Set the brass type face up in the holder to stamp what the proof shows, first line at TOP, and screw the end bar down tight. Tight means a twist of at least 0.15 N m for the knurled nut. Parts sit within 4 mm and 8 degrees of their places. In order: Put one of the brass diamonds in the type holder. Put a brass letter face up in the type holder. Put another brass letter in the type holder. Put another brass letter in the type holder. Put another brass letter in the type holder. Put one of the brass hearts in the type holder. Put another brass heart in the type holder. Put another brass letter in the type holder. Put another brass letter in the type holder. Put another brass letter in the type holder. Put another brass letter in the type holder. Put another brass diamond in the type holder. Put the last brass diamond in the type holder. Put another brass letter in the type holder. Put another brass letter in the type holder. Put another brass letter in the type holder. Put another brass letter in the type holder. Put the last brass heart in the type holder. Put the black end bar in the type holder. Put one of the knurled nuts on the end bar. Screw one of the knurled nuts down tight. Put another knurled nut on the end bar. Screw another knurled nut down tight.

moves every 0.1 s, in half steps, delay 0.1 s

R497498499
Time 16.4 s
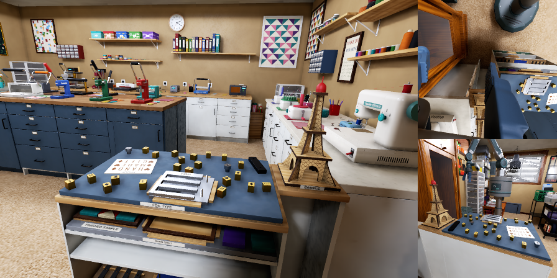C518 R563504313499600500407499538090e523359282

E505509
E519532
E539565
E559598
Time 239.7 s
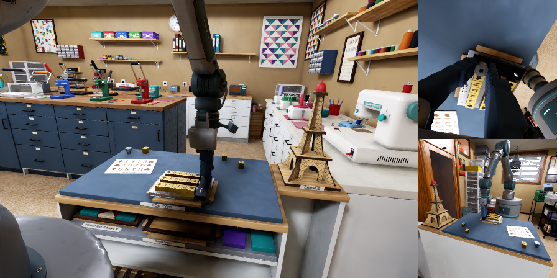C518 R498572395499600493476493403021e472433346

R489498506503610501500
R493498507501610502500
R494498508500612500500
R494498508502612501500
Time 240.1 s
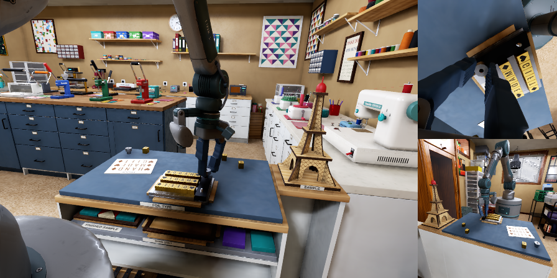C518 R497572396494600497413493452021e473433345

R496498509502610501500
R498498510502610500500
R502498510502612502500
R504498507500612502500
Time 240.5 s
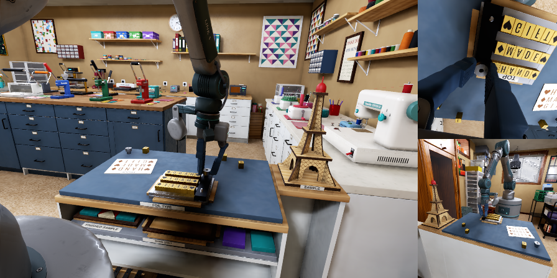C518 R496572399494600502405494532021e473432345

R505498506501610502500
R506498505503610500500
R507498504501612501500
R508498502502612501500
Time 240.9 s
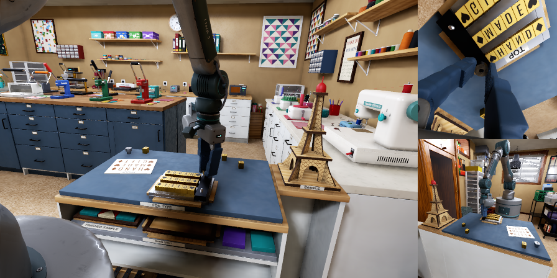C518 R498572400498600506459494591021e473432344

R508498501502612501500
R508498497502612500500
R508498495502612500500
R506498494502612499500
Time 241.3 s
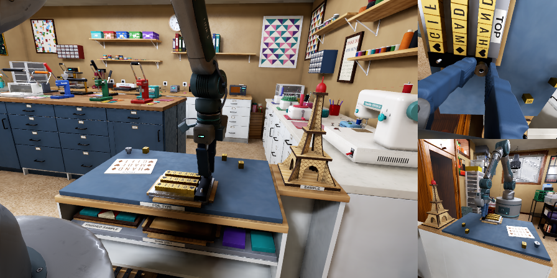C518 R501572400503600506540494591021e473432344

R505498493502612499500
R505498490503612500500
R503498490503612500500
R501498489501604498500
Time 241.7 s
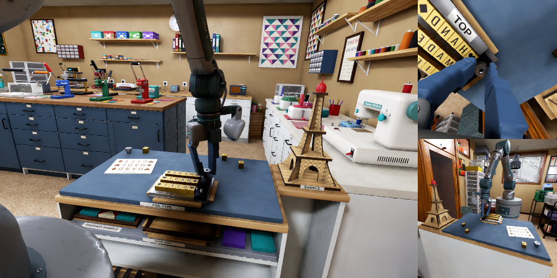C518 R502572398506600502594494532021e472432345

R499498494500564500500
R498498498500524500500
hold
hold
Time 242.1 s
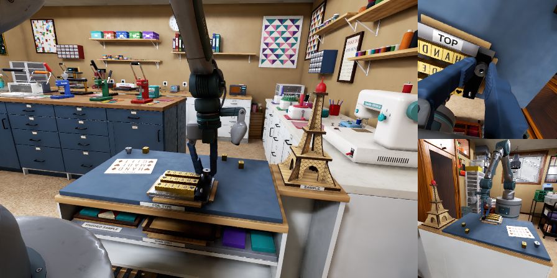C518 R502572397507600499600493493021e472432345

R498498500500500500510
R498498500500500500508
hold
hold
R498496500500490500500
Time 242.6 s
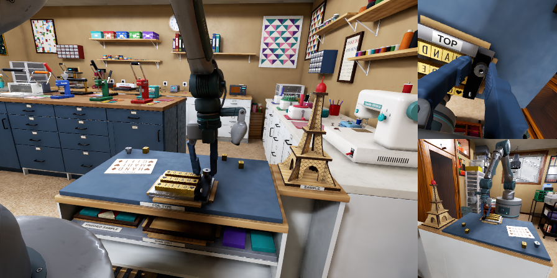C518 R502572397507600499600493493030e472432345

R500496506500452500500
R503494512500410498500
R499496512500390498500
R493496511500386500500
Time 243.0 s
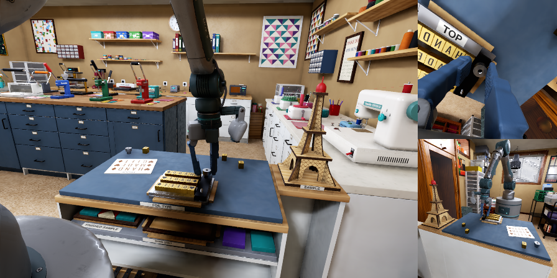C518 R503572399507600502596493527030e472432345

R489498508500386500500
R488498508500386500500
R485498504500386500500
R485496501500386500500
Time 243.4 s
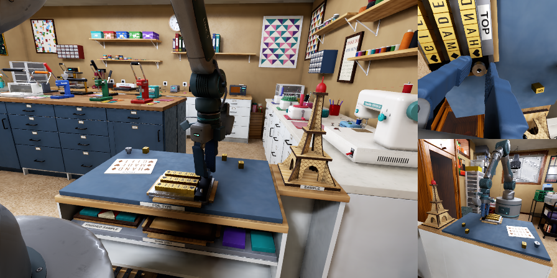C518 R501572401503600506544493590030e472432345

R485496498500386500500
R484498497500386500500
R485500493500386500500
R487498490500386500500
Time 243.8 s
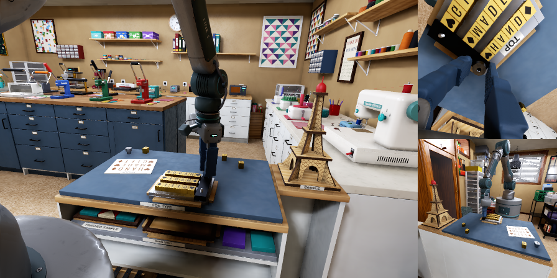C518 R498572401497600506462493592030e473432345

R490496486500386500500
R491498484500386500500
R494498483499386498500
R497498484499386498500
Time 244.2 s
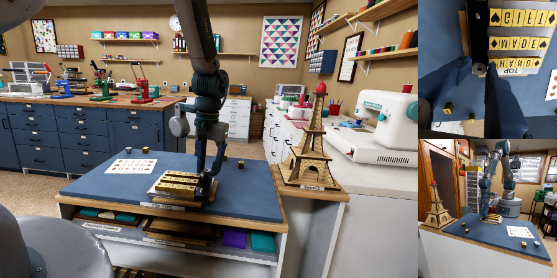C518 R496572399493600503406493533030e473432345

R502498484500386500500
R503498484498386500500
R507498485498386499500
R510498487499386497500
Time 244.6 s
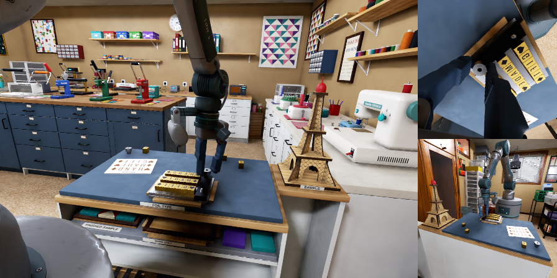C518 R496572396494600497413493451030e473432345

R512498489501386499500
R512496493500386500500
R514496496499388498500
R514498499500388498500
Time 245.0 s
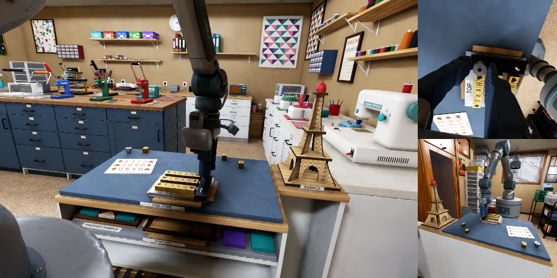C518 R498572394498600494480493402030e473432345

R510498504498386498500
R509500508498394498470
R504500506501434498500
R500498503501476498500
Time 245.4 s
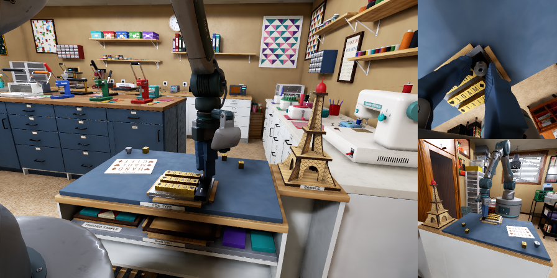C518 R501572395504600494558493419030e472432345

R499498502
R499498499500508500500
R494498498501548501500
R490498497502590501500
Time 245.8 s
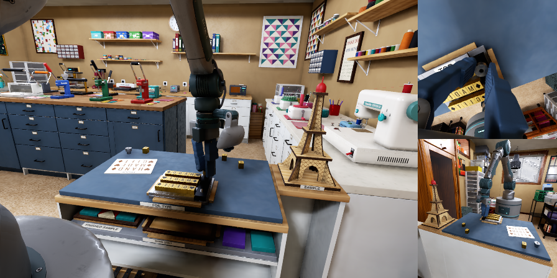C518 R501572395505600494565492424021e472433346

R488498497502610501500
R487498499502614501500
R486498501502616500500
R486498502502616502500
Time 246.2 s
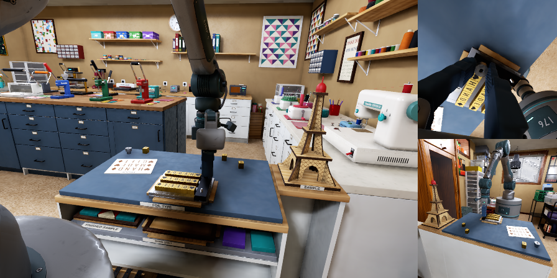C518 R499572395500600492497492400021e472433346

R487498505502614501500
R490498507503614501500
R492498509501614502500
R494498511502614501500
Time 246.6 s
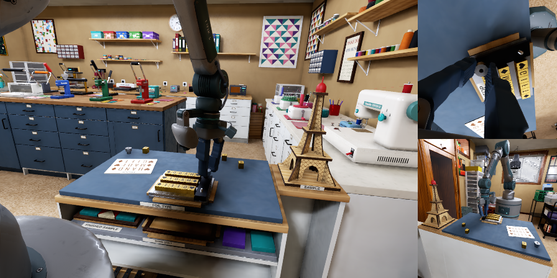C518 R497572396495600495423493437021e473433345

R496498512502614501500
R497498512502612501500
R499498512502612500500
R502498510502614502500
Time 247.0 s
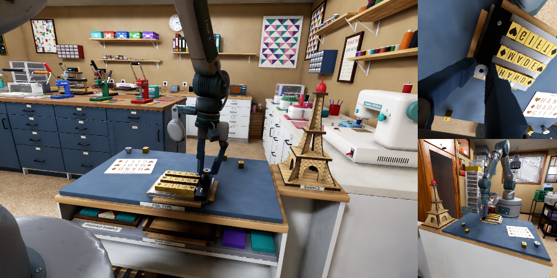C518 R496572398493600501401493516021e473433345

R505498509503614501500
R507498507501614502500
R509498506501614501500
R510498504503612499500
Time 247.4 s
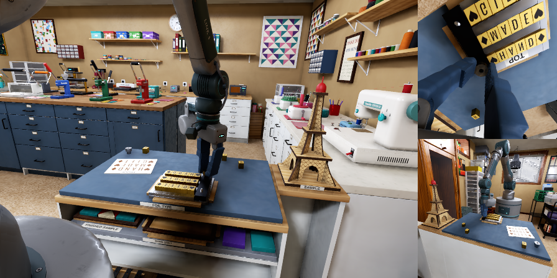C518 R498572400496600505446494584021e473432345

R510498502503612499500
R510498499502614500500
R510498497502614500500
R509498493502614499500
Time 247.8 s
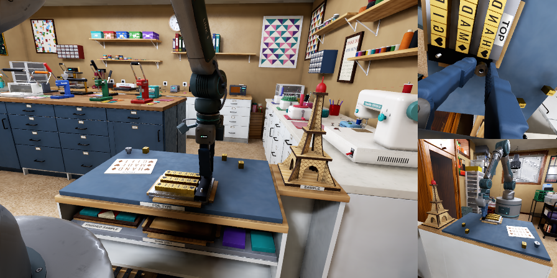C518 R500572400502600506527494596021e473432345

R507498492502614499500
R505498491503614500500
R503498490503614500500
R501498489500606500500
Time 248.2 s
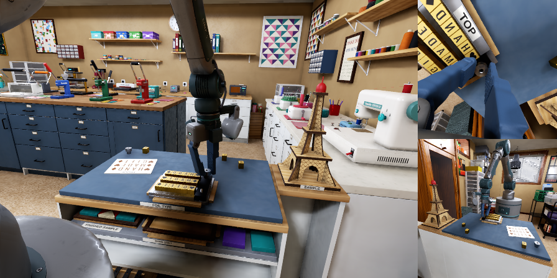C518 R502572399506600503590493544021e472432345

R499498494500568500500
hold
hold
hold
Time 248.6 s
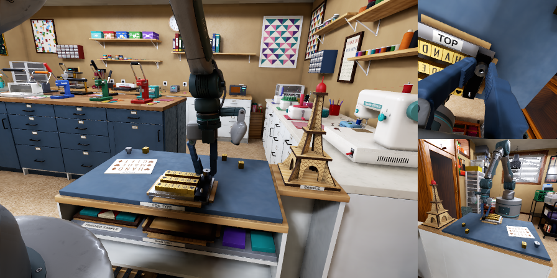C518 R502572397507600500600493494021e472432345

R498498500500500500510
R498498500500500500508
hold
hold
R498496500500474500500
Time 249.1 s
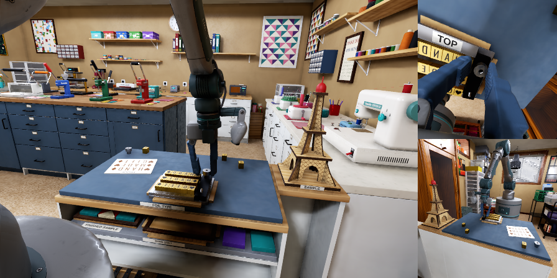C518 R502573398507600500600493494030e472432345

R502496506500430500500
R500496512500398498500
R496496513500386498500
R492496510500386500500
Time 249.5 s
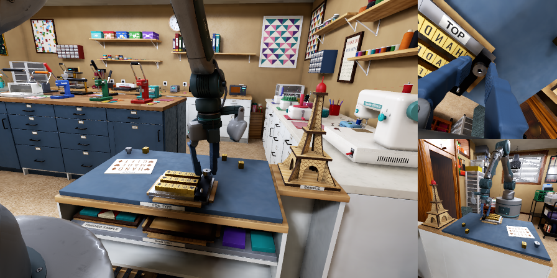C518 R503572399507600503593493537030e472432345

R490498508500386500500
R486498505500386500500
R483498503500386500500
R485498499500386500500
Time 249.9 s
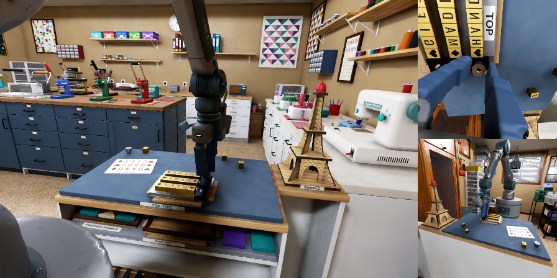C518 R500572401502600506534493594030e472432345

R485498496500386500500
R485498493500386500500
R486498492500386500500
R488498489500386500500
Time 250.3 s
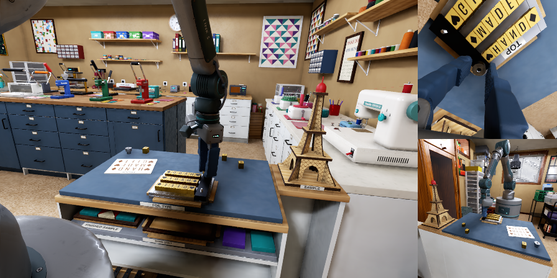C518 R497572401497600506452493588030e473432345

R490498487500386500500
R494496485499386498500
R496496482499386498500
R498498484500386500500
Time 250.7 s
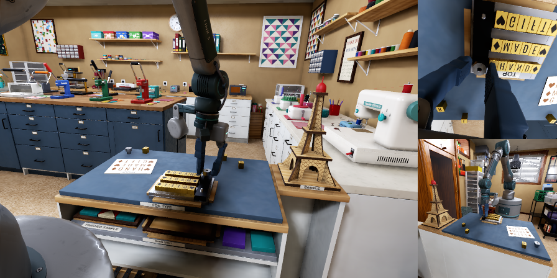C518 R495572399493600502403493522030e473432345

R502498484500386500500
R505498485498386498500
R508498486499386497500
R511498488498386499500
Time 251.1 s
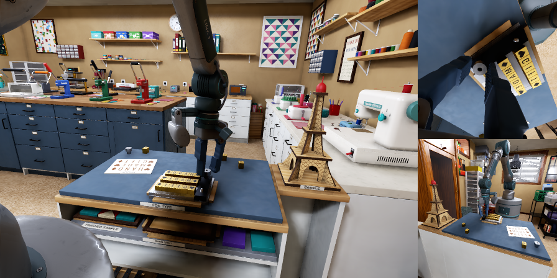C518 R496572396494600496419493441030e473432345

R513498491499388499500
R513498495499388498500
R514496498500386500500
R512498501500386500500
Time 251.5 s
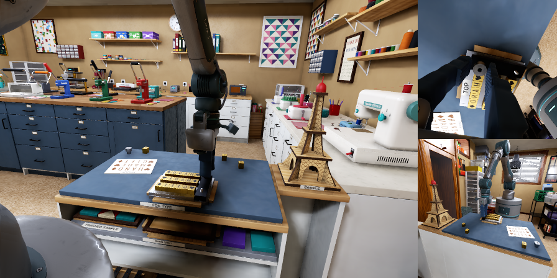C518 R499572394499600493490493401030e473432345

R509498507500386498500
R506500508499412497470
R502498504498458499500
R499498502500490500500
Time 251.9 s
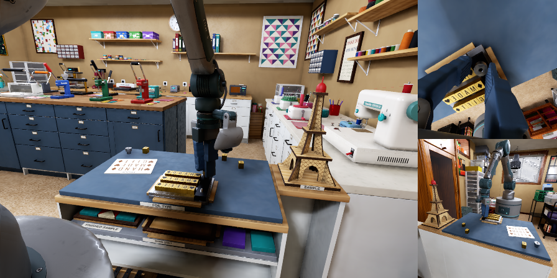C518 R501572395504600494563493422030e472433346

hold
hold
hold
R497498497503526500500
